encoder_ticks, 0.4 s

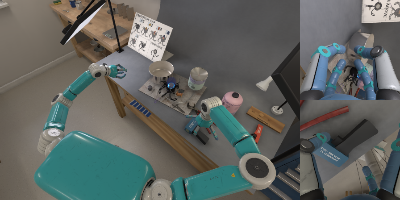R joints 106 82 -95 106 110 -82 -116, 449 -345 946, -1 1 -100, -93 37 1, 85, tips 0 -52 123, 96 0 108, 0 46 123, -96 0 109. L joints 57 53 -26 95 -120 61 58, 658 251 991, 75 -38 -54, 66 45 60, 26, tips 0 19 123, 20 0 123, 0 -20 123, -20 0 123. Torso joints 340. Base. Camera -20 -285 1737, 55 28 -79, 40 -92 -5
3255,2978,965,3254,3299,1111,729,85,0,-52,123,96,0,108,0,46,123,-96,0,109,2696,2647,1757,3124,684,2744,2709,26,0,19,123,20,0,123,0,-20,123,-20,0,123,340,0,0,2048

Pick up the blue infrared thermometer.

3245,2929,970,3209,3295,1120,733,68,0,-45,123,96,0,109,0,39,123,-96,0,109,2696,2647,1757,3124,685,2745,2708,26,0,19,123,20,0,123,0,-21,123,-20,0,123,340,0,0,2048
